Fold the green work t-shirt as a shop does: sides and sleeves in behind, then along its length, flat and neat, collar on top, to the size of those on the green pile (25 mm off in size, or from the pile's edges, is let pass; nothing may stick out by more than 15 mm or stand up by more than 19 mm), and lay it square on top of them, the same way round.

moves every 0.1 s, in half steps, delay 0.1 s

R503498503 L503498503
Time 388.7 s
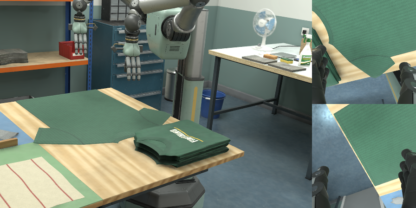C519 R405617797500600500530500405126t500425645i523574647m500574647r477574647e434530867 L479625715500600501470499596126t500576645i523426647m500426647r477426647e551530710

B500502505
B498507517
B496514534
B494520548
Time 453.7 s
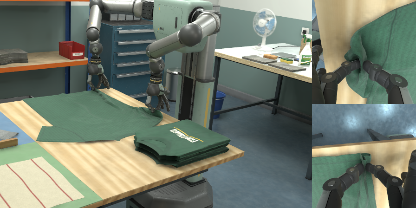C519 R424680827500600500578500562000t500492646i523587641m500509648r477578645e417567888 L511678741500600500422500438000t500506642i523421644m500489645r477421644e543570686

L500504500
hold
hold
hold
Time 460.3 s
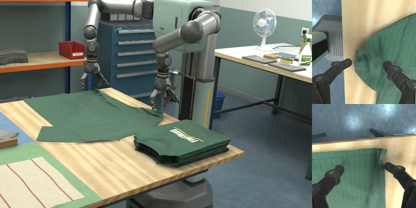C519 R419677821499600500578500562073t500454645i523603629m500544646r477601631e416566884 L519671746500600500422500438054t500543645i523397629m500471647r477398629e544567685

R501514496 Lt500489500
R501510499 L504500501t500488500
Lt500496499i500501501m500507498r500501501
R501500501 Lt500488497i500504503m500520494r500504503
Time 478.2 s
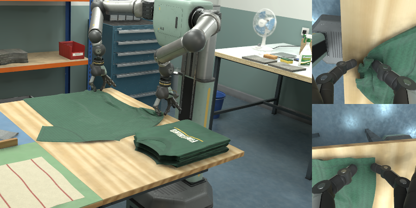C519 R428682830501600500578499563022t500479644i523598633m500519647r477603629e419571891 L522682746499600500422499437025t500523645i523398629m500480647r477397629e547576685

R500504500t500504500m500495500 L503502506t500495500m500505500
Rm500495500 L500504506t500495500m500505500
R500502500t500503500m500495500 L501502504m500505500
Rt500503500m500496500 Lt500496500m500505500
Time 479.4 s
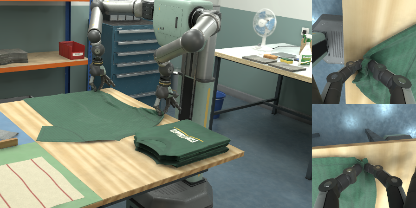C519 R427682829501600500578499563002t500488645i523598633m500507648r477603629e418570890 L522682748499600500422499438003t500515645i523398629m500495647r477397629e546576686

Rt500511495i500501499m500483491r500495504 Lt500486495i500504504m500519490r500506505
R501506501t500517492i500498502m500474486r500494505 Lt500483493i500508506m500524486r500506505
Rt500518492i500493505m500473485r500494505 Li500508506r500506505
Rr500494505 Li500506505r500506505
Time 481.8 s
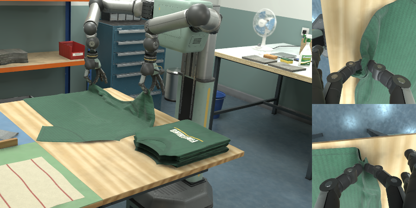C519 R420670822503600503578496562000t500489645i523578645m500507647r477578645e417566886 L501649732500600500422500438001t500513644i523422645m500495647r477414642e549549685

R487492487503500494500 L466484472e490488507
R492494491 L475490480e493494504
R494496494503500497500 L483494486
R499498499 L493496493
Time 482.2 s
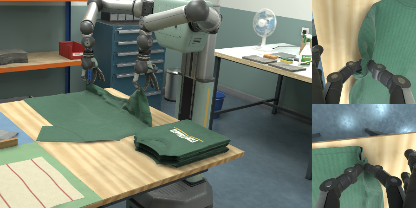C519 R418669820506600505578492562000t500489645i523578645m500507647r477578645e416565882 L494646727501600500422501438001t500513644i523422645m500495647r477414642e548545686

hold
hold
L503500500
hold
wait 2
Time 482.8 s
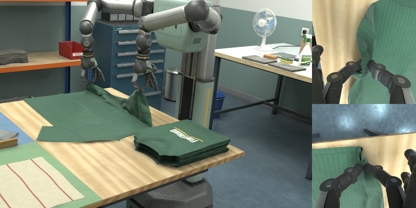C519 R417669820507600506578491562000t500489645i523578645m500507647r477578645e415565881 L493646726500600500422500438001t500513644i523422645m500495647r477414642e548545686

R500498500 L499498496
R497498500501500499500 L494498491
R494498497503500497500 L487500484
R489498494504500496500 L482502479
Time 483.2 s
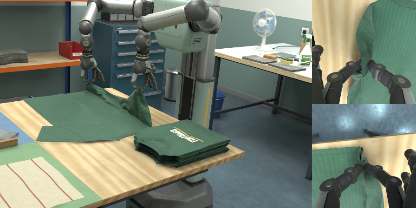C519 R417669820508599506578490562000t500489645i523578645m500507647r477578645e415565881 L492646725500600500422500438001t500513644i523422645m500495647r477414642e548545686

R486500494506500494500 L477504474
R486500494506500492500 L475504472
R484498493506500492500 L470504470
R484498490507500493500 L472506472
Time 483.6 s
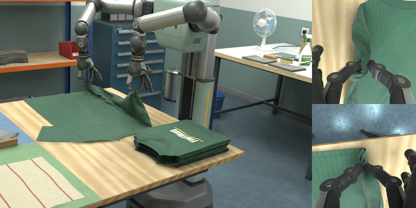C519 R413669818513599510577483561000t500489645i523578645m500507647r477578645e414565876 L486647719501600500422501438001t500513644i523422645m500495647r477414642e546546687

R484500490507500493500e492492455 L470510473500500500500
R486500489506500492500e495490455 L469514472501498499500
R484502487506500492500e495492452 L468518470503500497500
R484506490509500492500e496498445 L470522470503500497500
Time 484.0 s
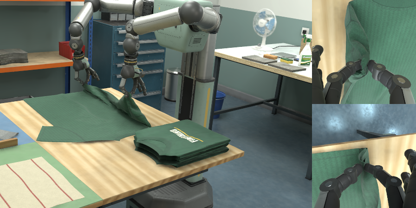C519 R410670816519597515576476561000t500489645i523578645m500507647r477578645e413563868 L478650712502600501422502437001t500513644i523422645m500495647r477414642e542547688

R484506487509500492500 L469526472503500497500t500484493
R487508487509500492500 L470532473503500494500
R487510490507500493500 L472530477504500496500
R489510491506500492500 L475530477503500497500
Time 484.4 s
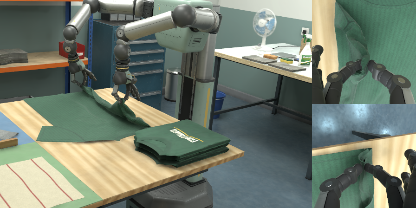C519 R406672813526594521574467559000t500489645i523578645m500507647r477578645e412564857 L471656706506600504422507438001t500513644i523422645m500495647r477414642e535551690

R492510491506500492500 L476532479503500497500
R492510491506500494500e506510446 L477534480504500496500
R493510493506500494500e507506445 L480534483503500494500
R493508493506500494500e510508448 L483530486501500496500
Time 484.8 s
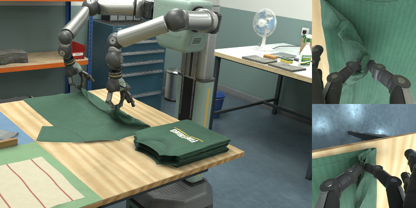C519 R404674812531592525572460557000t500489645i523578645m500507647r477578645e413566847 L465664702509599507423512438001t500513644i523422645m500495647r477414642e527557694

R496504496e507508462 L489522491501500499500e473514518
R500500497501500499500 L494512494e480504514
R503498500 L499502499e484504510
L504504501500500500500
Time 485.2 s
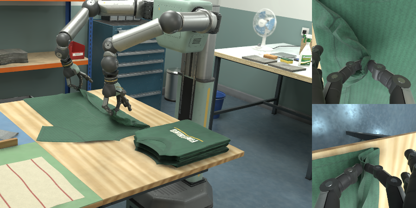C519 R402676810534590527570457556000t500489645i523578645m500507647r477578645e414567841 L463668700511599508423513438001t500513644i523422645m500495647r477414642e522560697

hold
hold
hold
hold
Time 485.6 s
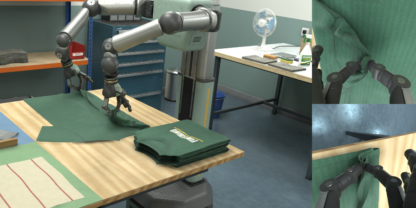C519 R402676810534590527571457556000t500489645i523578645m500507647r477578645e415567840 L463669700511599508423513438001t500513644i523422645m500495647r477414642e521561697

hold
hold
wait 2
R500500500 L501504499501500499500
R497502497501500499500 L497508497503500497500
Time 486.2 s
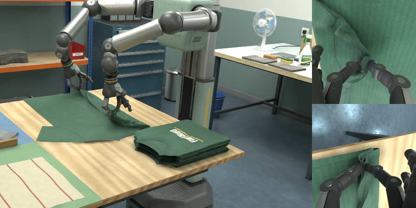C519 R402676810534590527571457556000t500489645i523578645m500507647r477578645e415567840 L463669700511599508423513438001t500513644i523422645m500495647r477414642e521560697

R496504496 L494514494503500497500
R496506493500500497500 L492518494503500497500
R494506494500500497500 L493520493503500497500
R494506494501500499500 L494518494503500497500
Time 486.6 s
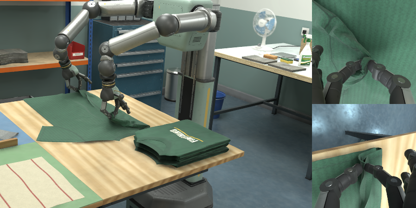C519 R401677809535589528570455556000t500489645i523578645m500507647r477578645e416569836 L461672698513599511423517438001t500513644i523422645m500495647r477414642e518564700

R494504494501500499500 L494518494503500497500
R494504494501500499500 L492518494503500497500
R497504494501500499500 L494516497
R499502496 L496510499500500497500
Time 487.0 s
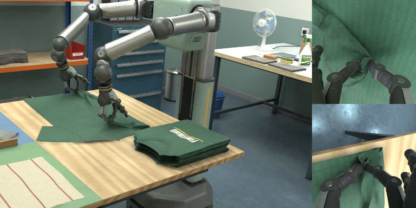C519 R399679808537589529569453555000t500489645i523578645m500507647r477578645e418571830 L459677697516598513424521439001t500513644i523422645m500495647r477414642e512569705

L501506499
hold
hold
R504498501
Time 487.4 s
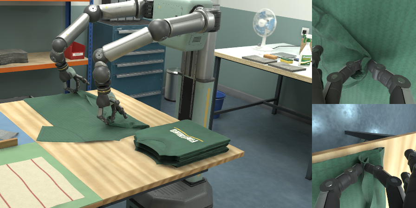C519 R398679807537588529569453555000t500489645i523578645m500507647r477578645e419573828 L458678697517598513424521439001t500513644i523422645m500495647r477414642e510571708

hold
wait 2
R504498504
hold
hold
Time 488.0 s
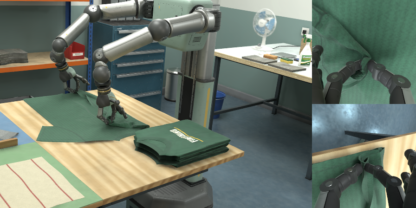C519 R398679807537588529569453555000t500489645i523578645m500507647r477578645e419573828 L458678697517598513424521439001t500513644i523422645m500495647r477414642e510571708

R504498501
hold
Rm500473485
Rt500513493i500504498m500479488r500504499 Lt500488495i500497498m500518489r500497498
Rt500501497i500513493m500495495r500511494 Lt500499498i500487493m500502496r500493495
Rt500491500i500519489m500510499r500517491 Lt500509500i500486492m500486499r500486489
Rt500488500i500517489m500515499r500517489 Lt500512501i500482489m500483500
Rt500487501i500513491m500517501r500513491 Lt500513501i500486490m500482501r500490492
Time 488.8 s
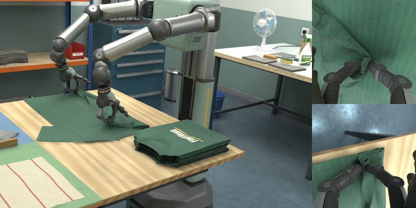C519 R398679807537588529569453555006t500486644i523592637m500510646r477591638e419573828 L458678697517598513424521439008t500516644i523410639m500490645r477405636e510571708

Rt500492501i500508493m500510501r500509492 Lt500507501i500489492m500490501r500494495
Rt500497500m500503500r500506495 Lm500496500
hold
Rm500499500
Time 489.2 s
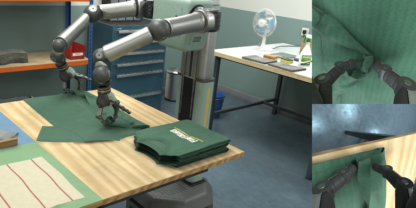C519 R398679807537588529569453555028t500477645i523601630m500522646r477602630e419573828 L458678697517598513424521439031t500525645i523398630m500476646r477398629e510571708

Lm500501500
R504496501 L504496501
R503494500 L504494501500500503500
R501490499499500504500 L501492501499500504500
R501488499497500506500 L499488499499500504500
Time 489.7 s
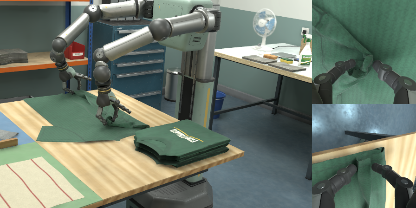C519 R398679807536589529569453555027t500477645i523602629m500522647r477603629e419573828 L458678696516598513424520439030t500525645i523397629m500477646r477397629e511570707

R499484499496500507500 L500486497497500503500
R499482499496500507500 L500484497496500504500
R499482499493502507500 L499484499496500507500
R497480497491500511500 L499482496494500508500
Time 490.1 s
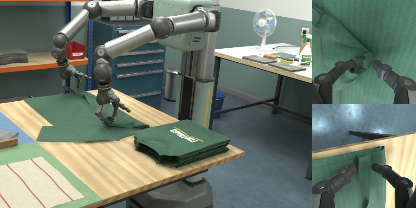C519 R397676806532591526571459557027t500477645i523602629m500522647r477603629e417568833 L457675696512599510423516438030t500525645i523397629m500477646r477397629e513568705

R496478496489500514500 L500480497493500507500
R497476494489500514500 L499478499493500507500
R496476496490500513500 L497478497494500508500
R494476494490500513500 L497478497494500508500
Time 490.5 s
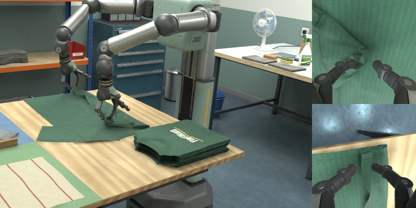C519 R396671805523596518575471559027t500477645i523602629m500522647r477603629e414563844 L456671695507600505422509438030t500525645i523397629m500477646r477397629e517564701

R494476494490500513500 L499476496494500508500
R494474494490500513500 L499474496496500507500
R496476496490500510500 L500478497496500504500
R499482496493500507500 L500484500496500504500
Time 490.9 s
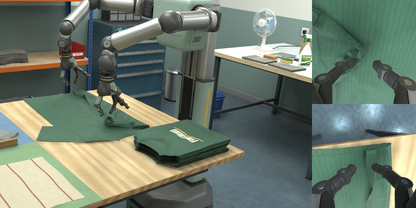C519 R394666803513598511577483561027t500477645i523602629m500522647r477603629e413558852 L455666694501600502422502438030t500525645i523397629m500477646r477397629e521560698

L500490500
R500496500
hold
R503498500
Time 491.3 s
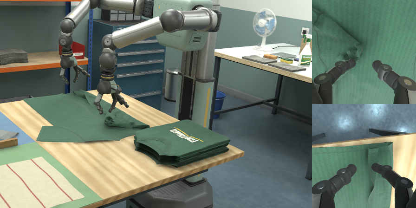C519 R393665803511599509578486561027t500477645i523602629m500522647r477603629e413557855 L454664694500600500422500438030t500525645i523397629m500477646r477397629e522558697

hold
hold
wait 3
L507502504t500497500m500501501
L511504509t500495500m500504501
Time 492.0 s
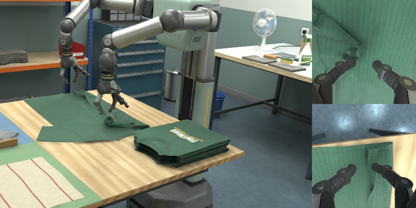C519 R393665803511599509578486561027t500477645i523602629m500522647r477603629e413557855 L454665694500600500422500438030t500525645i523397629m500477646r477397629e522558697

L514508514t500495500m500504500
L517512517t500495500m500506500
L518516516t500499499m500502499
L516516513t500495498i500502502m500508497r500502502
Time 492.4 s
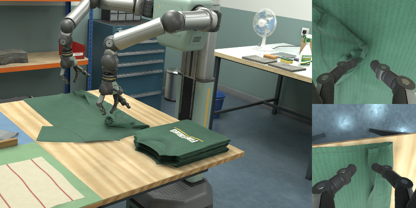C519 R393665803511599509578486561027t500477645i523602629m500522647r477603629e413557855 L457667696500600500422500438022t500520645i523397629m500481647r477397629e524559696

L510518510t500499500i500500499m500502500r500499500
L508520509t500498500i500501500m500503500r500501500
L508522506t500493498i500503502m500510497r500502502
L507524504t500486495i500504504m500520491r500506505
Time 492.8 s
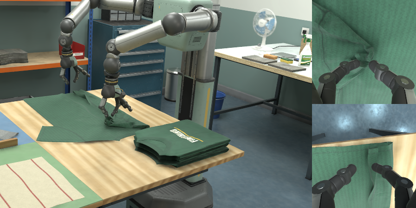C519 R393665803511599509578486561027t500477645i523602629m500522647r477603629e413557855 L459671699500600500422500438015t500518644i523399630m500485646r477398629e525562695

L506526503t500501501i500498499m500498501r500498498
L504524504t500504502
L504520504
L503512500i500499499
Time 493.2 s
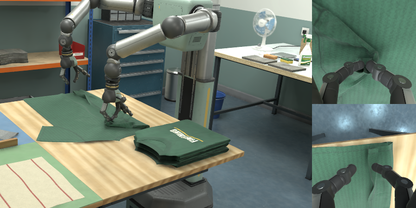C519 R393665803511599509578486561027t500477645i523602629m500522647r477603629e413557855 L460677699500600500422500438006t500514644i523398630m500490645r477400631e524565695

L503506500r500499499
hold
hold
hold
L503500500
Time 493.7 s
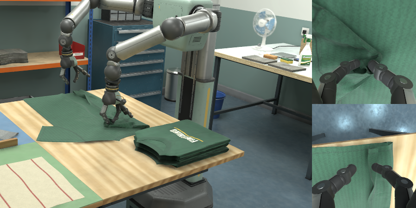C519 R393665803511599509578486561027t500477645i523602629m500522647r477603629e413557855 L460679700500600500422500438013t500517645i523397629m500486646r477398629e524567696

L503504500
L503506500
L503506500
L503508500
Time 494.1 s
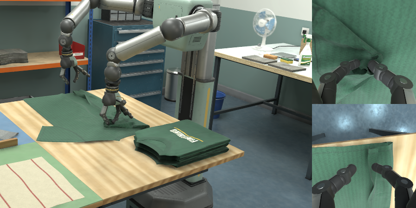C519 R393665803511599509578486561027t500477645i523602629m500522647r477603629e413557855 L460680699500600500422500438013t500517645i523397629m500486646r477398629e524567696

L503508500
L503506500
L503508500
R501498499
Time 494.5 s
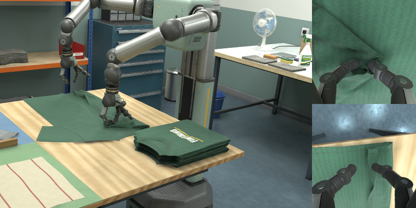C519 R393665803511599509578486561027t500477645i523602629m500522647r477603629e413557855 L460681699499600500422500438013t500516644i523397629m500485646r477398629e523568696

Lt500501501m500499501
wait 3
Lt500502501
hold
L504508501
hold
Lt500503501
hold
hold
L503502500t500506501m500496501
L503494500t500511501m500491501
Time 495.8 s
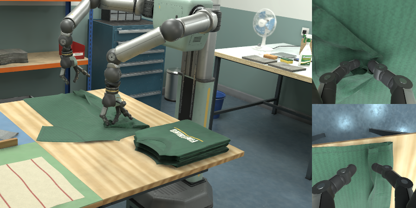C519 R393665803511599509578486561027t500477645i523602629m500522647r477603629e413557855 L460681699499600500422500438013t500516645i523397629m500485646r477398629e523568696

L503484500499500499500t500513501m500488501
L500472500t500512501m500489501
R503496503 L499466499t500507500m500496500
L499468499t500500499m500501499
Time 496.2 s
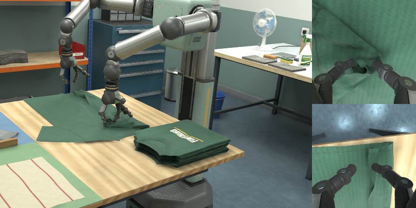C519 R393665802511599509578485561027t500477645i523602629m500522647r477603629e413557855 L459677699500600500422500438036t500528646i523397629m500474647r477398629e523566696

L499470496t500496499m500503499
L496470493
L493474490
L490474487
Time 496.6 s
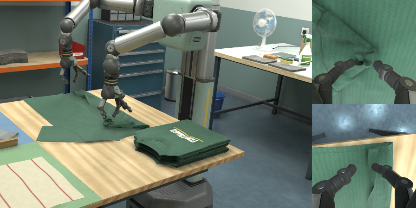C519 R393665803511599509578486561027t500477645i523602629m500522647r477603629e413557855 L458671698500600500422500438032t500526645i523397629m500476647r477398629e524562695

L487474484
L487476484
L490482487
L493488490
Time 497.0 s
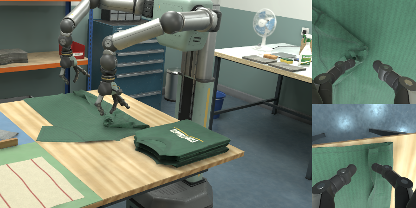C519 R393665803511599509578486561027t500477645i523602629m500522647r477603629e413557855 L455666694500600500422500438031t500525645i523397629m500477647r477398629e522560697

hold
hold
L503498500
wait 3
B502501498
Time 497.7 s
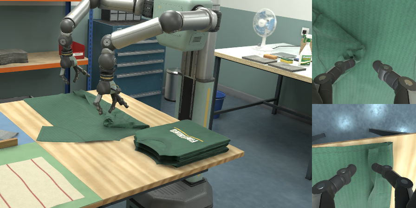C519 R393665803511599509578486561027t500477645i523602629m500522647r477603629e413557855 L454665693500600500422500438031t500525645i523397629m500477647r477398629e521559697

B509503493
B519506485
B529509477
B536512471
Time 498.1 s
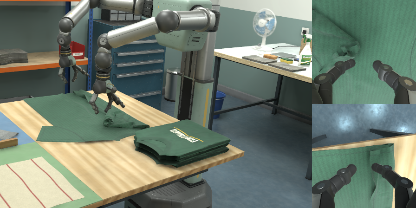C519 R390664804511599508579486559027t500477645i523602629m500522647r477603629e411557855 L447664692500600499420499440031t500525645i523397629m500477647r477398629e516560695

B542513466
B546514463
B546514463
B545514464
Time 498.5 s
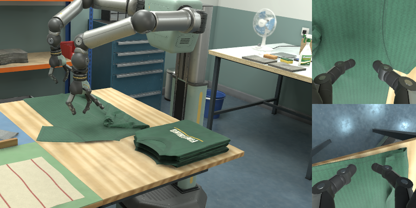C519 R376665804513599507585485550027t500477645i523602629m500522647r477603629e404557853 L422665687500600500414500449031t500525645i523397629m500477647r477398629e492560684

B542513465
B536511470
B529509476
L506496503500500500500 B521507483
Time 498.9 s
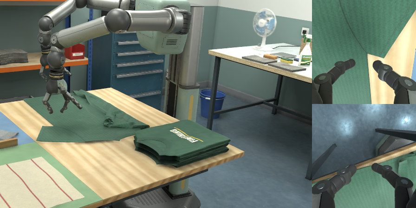C519 R364665806513599506590485541027t500477645i523602629m500522647r477603629e397557853 L398665685500600500409500458031t500525645i523397629m500477647r477398629e467559674

B512504490
hold
hold
hold
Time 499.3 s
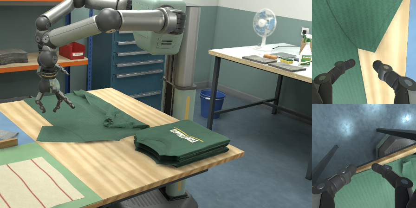C519 R362665807513599506591485539027t500477645i523602629m500522647r477603629e394557853 L392665686501600500408501460031t500525645i523397629m500477647r477398629e458559672

hold
hold
hold
hold
